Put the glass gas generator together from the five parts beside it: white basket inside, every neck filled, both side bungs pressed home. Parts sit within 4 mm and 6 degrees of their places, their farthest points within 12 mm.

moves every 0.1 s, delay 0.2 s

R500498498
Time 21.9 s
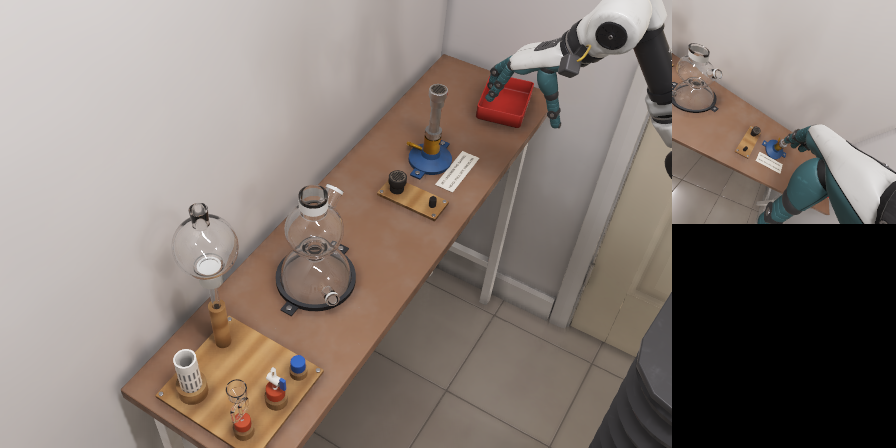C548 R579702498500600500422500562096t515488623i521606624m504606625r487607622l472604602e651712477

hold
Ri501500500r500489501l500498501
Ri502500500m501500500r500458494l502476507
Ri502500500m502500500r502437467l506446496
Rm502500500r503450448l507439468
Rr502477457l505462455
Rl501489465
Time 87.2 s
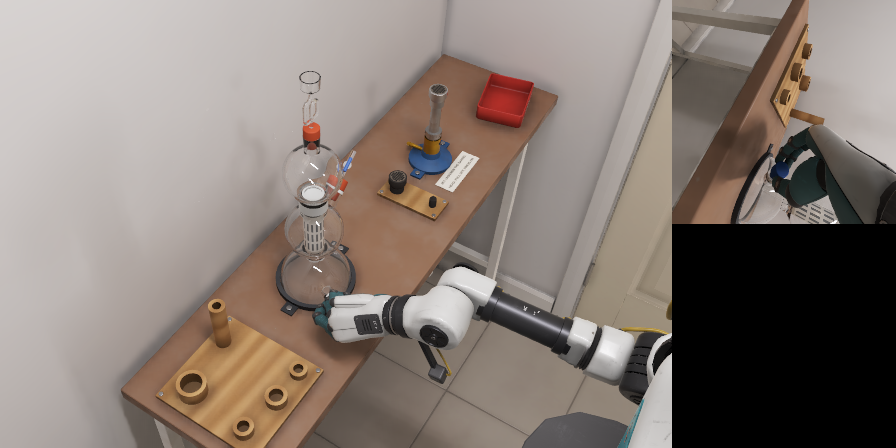C548 R503761441469550581409508460015t514532624i523562626m506562625r490543556l478541551e614731390

R497502508
R496502510
R495503511
R496503511
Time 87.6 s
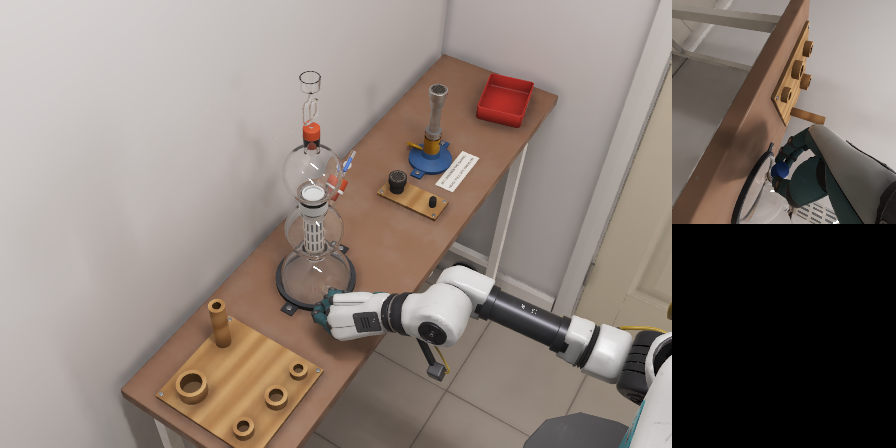C548 R503761442469550581409507460015t515532624i523562626m506561625r490543556l478541551e613731390

hold
R496503510
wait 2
R496503511t505539481i497479491m499481490
R496504513t506541479i497478490m499480489
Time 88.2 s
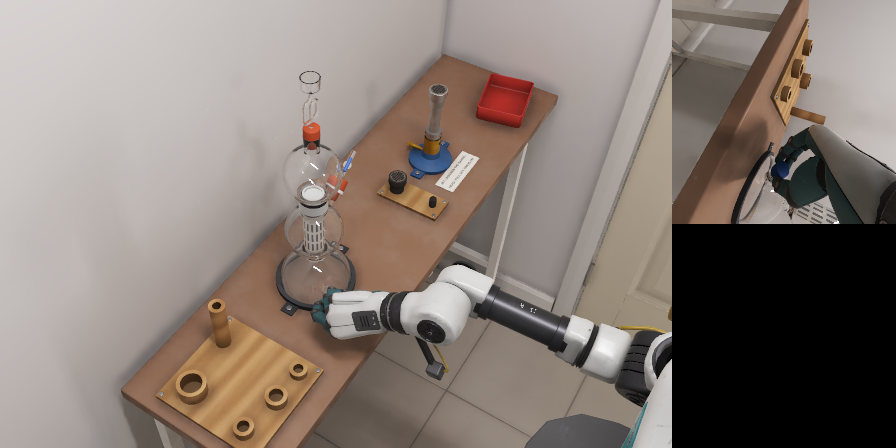C548 R502761442469550581409507460015t515532623i523562626m506561625r490543556l478541551e612731391

R496504514
R496506514
R495506515
R495507516
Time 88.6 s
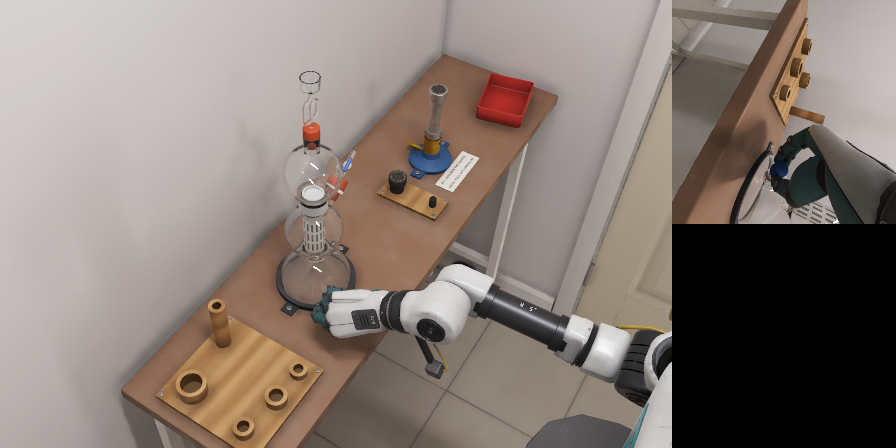C548 R502761443469550581409507460015t517532623i525561625m510562625r490543556l478541551e612731391

hold
hold
R496507516
R497508516
R498509516
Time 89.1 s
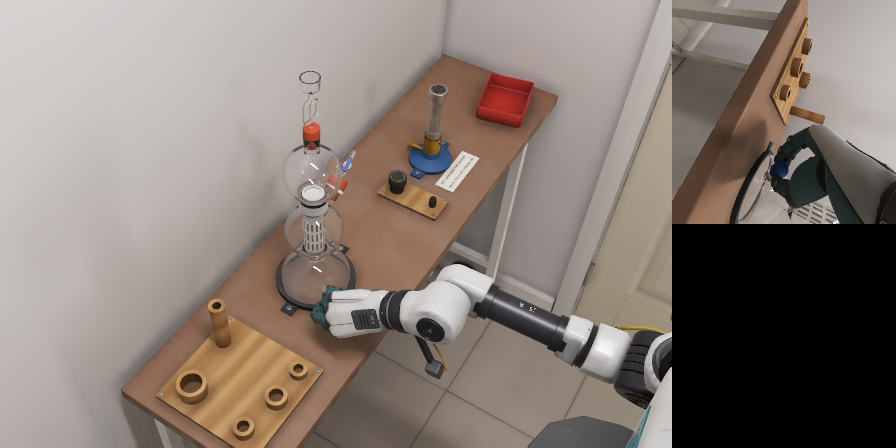C548 R502761443469550581409507460015t517532624i525561625m510562624r490543556l478541551e612731391

R498510516
R498510516
hold
hold
R499506511
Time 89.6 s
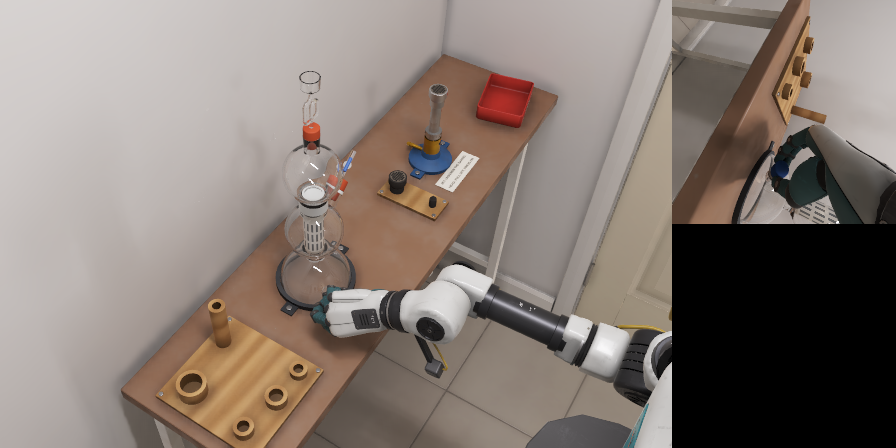C548 R502762444468550581409506460015t515532624i525561625m510562624r490543556l478541551e612731392

R500505508501500498500
R502504504
R503502500
R504501497
R504501495
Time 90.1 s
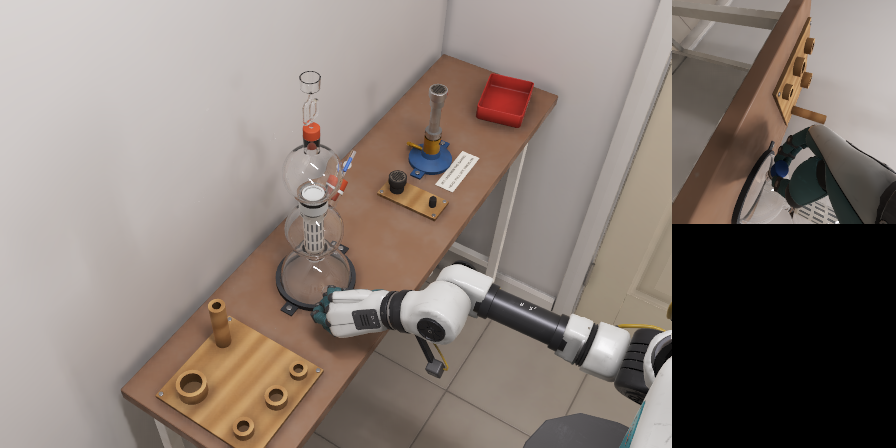C548 R502762444468550581409507460015t515532623i525561625m510562625r490543556l478541551e613731391

R504501495
hold
hold
R503499496t503522492i497488496m497488495
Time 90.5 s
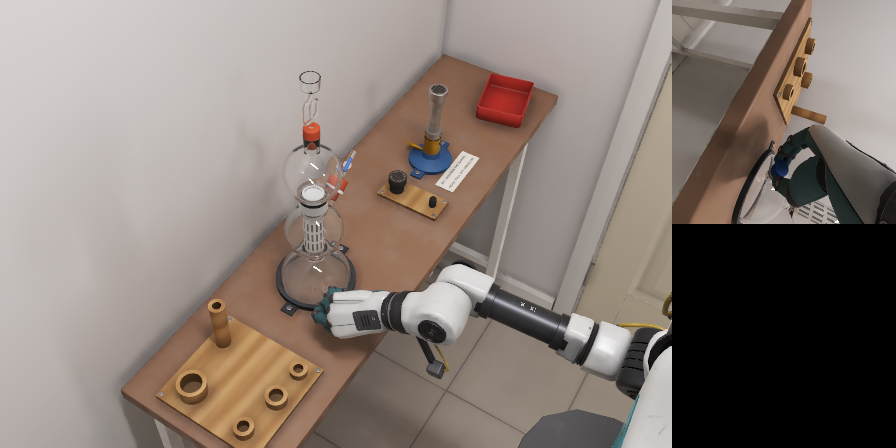C548 R502762443468549581409508460015t515533624i525562625m510563626r490543556l478541551e614731391

R502498496t501500500i500500501m500499500
Rt501498500i500502500m501502500
R502498496t501496500i500504500m501504500
R502497494t501490500i500510499m500510499r500499502l500499501
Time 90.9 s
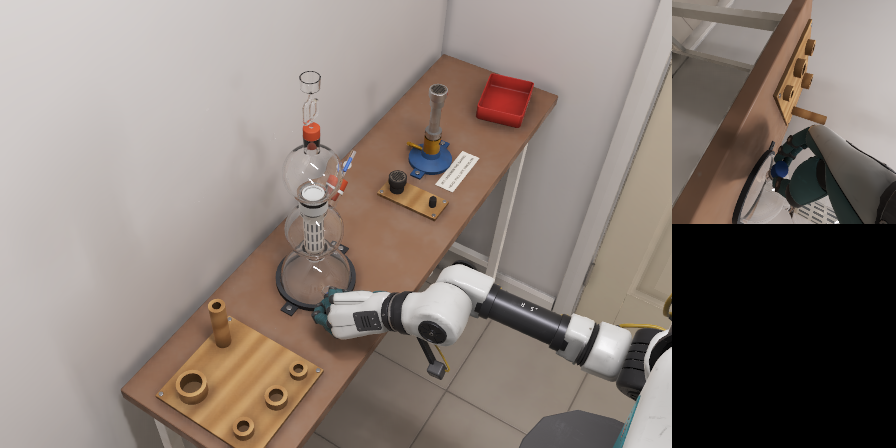C548 R503762443469550581409508460018t514531624i525563626m509564626r490543556l478541551e614731391

R503494491t501480500i499521499m499519498r500500504l501497503
R505489487500499500500t500484500i499515500m497515499r500499504l501498505
R507483483500498500500t500491500i499507500m497507500l501499503
R508474481500496500500i499500500r500497504l500500502
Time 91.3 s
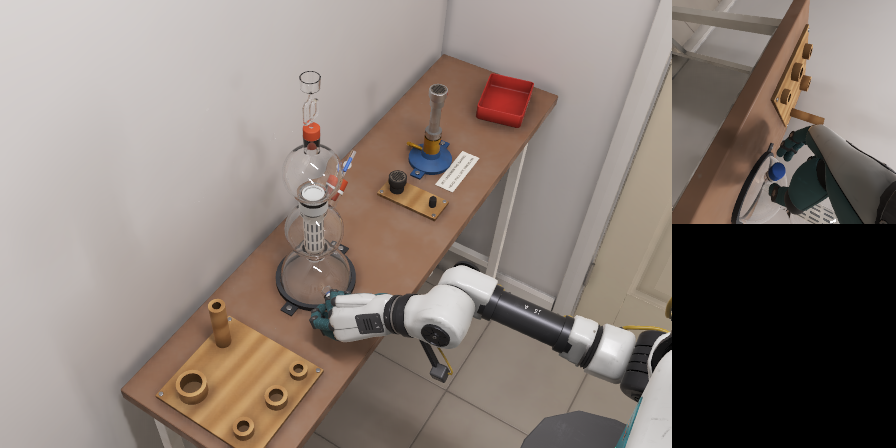C548 R504760440469550581409508460047t515517624i525579625m509579625r490542559l478539553e615731390

R508467481500495500500r500498504l500500502
R507463481500494500500r500499504
R507462481500494500500l501500502
R506466483500494500500r500500502l501500502
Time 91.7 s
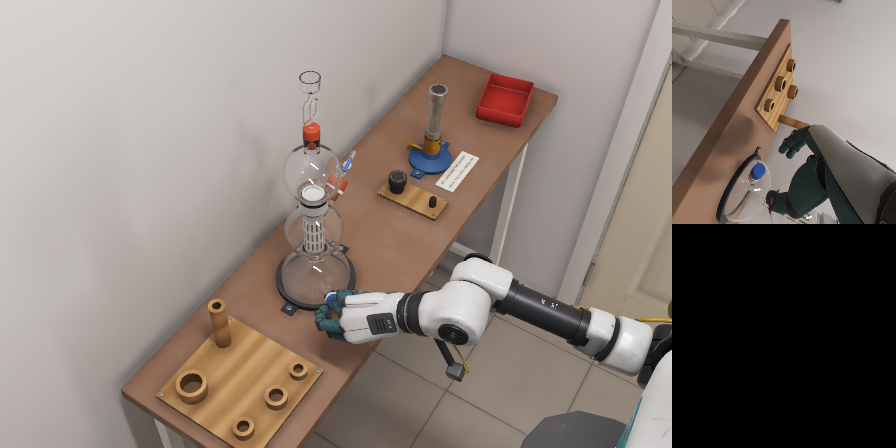C548 R507750433464550579411508455055t515512624i524581625m507582625r490540564l478539557e620729392

R505471486500495500500
R503479490500497500500l500500501
R502486493
R501492496
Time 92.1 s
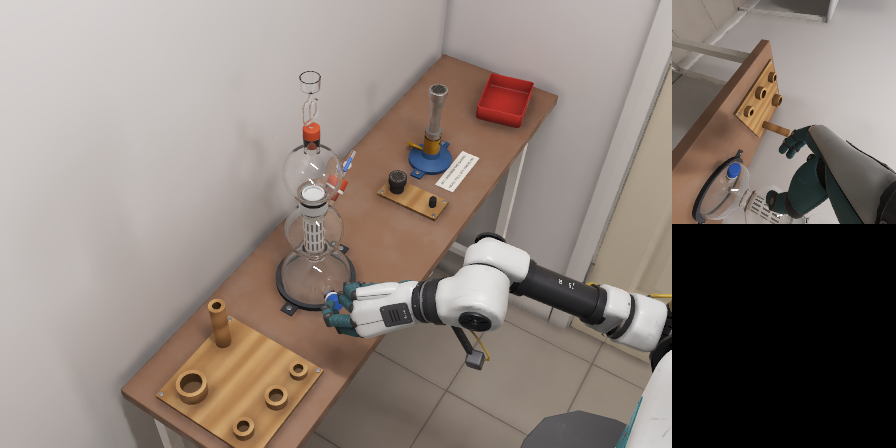C548 R509737427458550576415508448055t515512624i524581625m507582625r490540566l479539559e625724398

hold
hold
hold
hold
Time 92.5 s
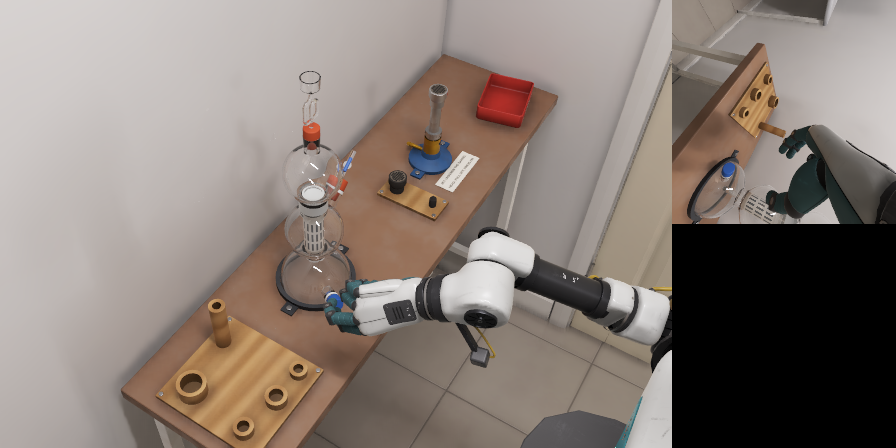C548 R510735426458550576415508448055t515512624i524581625m507582625r490540566l478539559e626723400

hold
R499499499
hold
hold
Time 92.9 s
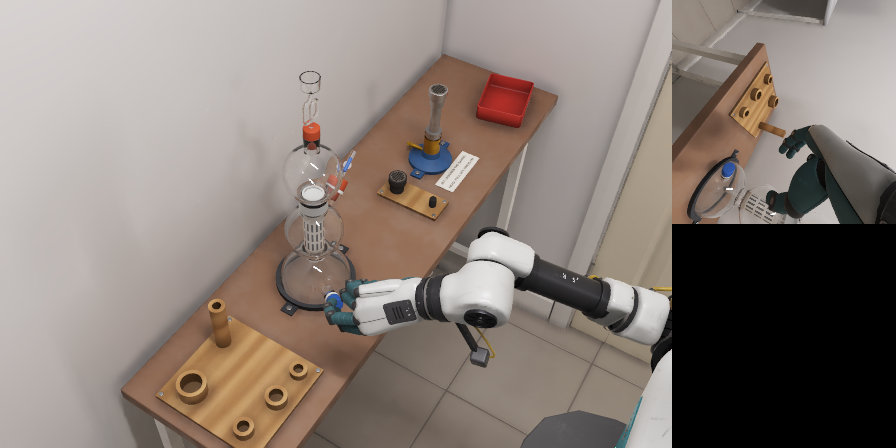C548 R510735426458550576415508448055t515512624i524581625m507582625r490540566l478539559e626723400

hold
hold
hold
hold
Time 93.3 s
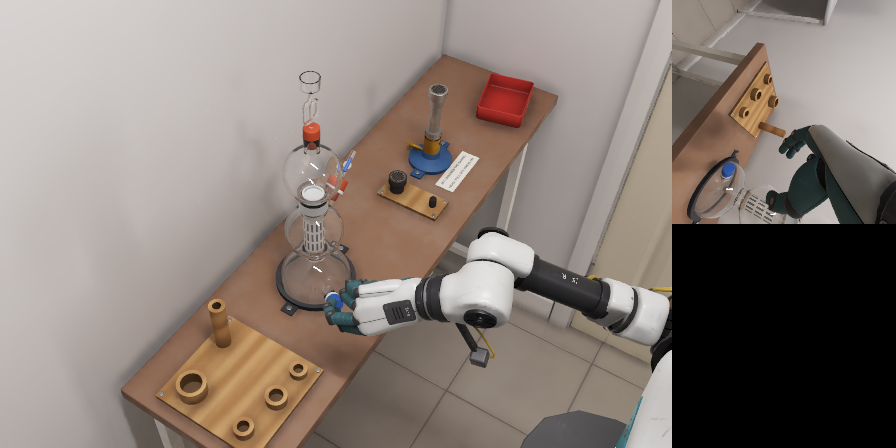C548 R510735426458550576415508448055t515512624i524581625m507582625r490540566l478539559e626723400

done
